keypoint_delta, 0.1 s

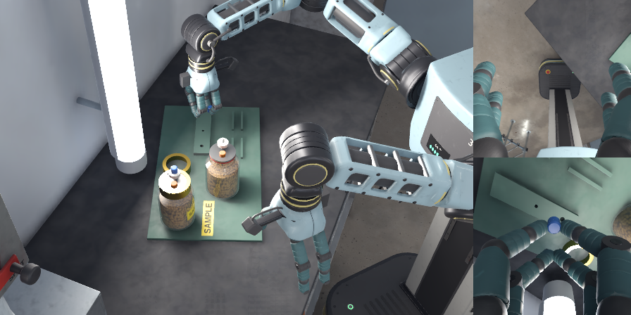R -63 996 1069, 0 100 0, 46 0 -89, 9, tips 19 -11 131, 19 15 131, -19 7 131, -19 -4 131. L 105 801 534, 0 100 0, -46 0 89, 112, tips 19 66 131, 19 -66 131, -19 -66 131, -19 66 131. Base. Camera 1122, 1 74 67, 100 -2 0

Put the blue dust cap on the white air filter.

R511452451505501490496500507t500504499i500492497m500492497r500508496 L500500500500500501500500501 B500500500
